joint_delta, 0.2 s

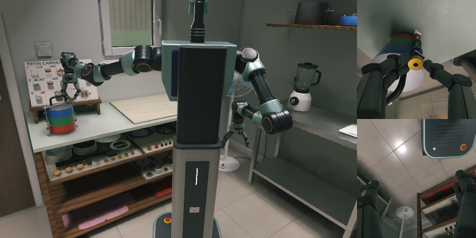R joints -50 17 139 11 -87 -77, 162 -267 794, 0 0 -100, 0 100 0, 126, tips 0 -75 146, 12 74 147, -12 74 147. L joints 42 58 46 34 -109 48, 411 716 998, -16 1 -99, -6 -100 0, 22, tips 0 20 144, 12 -18 145, -12 -20 146. Torso joints 742. Base. Camera -1075 155 1465, 92 -7 -38, -6 -100 3

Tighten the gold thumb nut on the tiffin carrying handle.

Ri500500500m500500500 L500499501497500499499t500501500i500500501m500501500 B500500500
